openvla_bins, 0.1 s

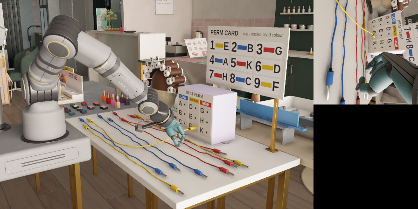R 86 137 1130, 46 88 8, 34 -26 91, 11, tips 15 23 90, 14 56 92, 5 37 62. Base. Camera 486, 0 -97 -25

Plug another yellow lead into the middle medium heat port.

126 133 114 129 142 130 34 128 128 128 128 128 128 128 128 128 128 128 128
